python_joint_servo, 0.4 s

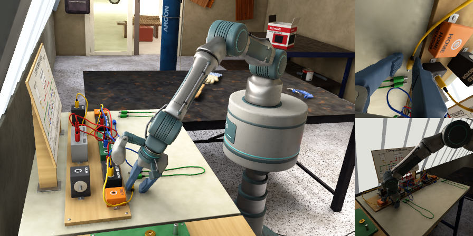R joints -46 64 67 -34 47 161, 605 443 22, 37 -22 -91, 93 1 37, 26. Torso joints 250. Base. Camera 630 1396 655, -15 -91 -38, -99 13 7
arm.servo_j([-0.798, 1.120, 1.175, -0.597, 0.827, 2.812])
arm.gripper.move(0.026)
torso.move(0.250)
base.move(0.000, 0.000, 0.000)

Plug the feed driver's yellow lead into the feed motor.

arm.servo_j([-0.798, 1.123, 1.175, -0.595, 0.824, 2.817])
arm.gripper.move(0.027)
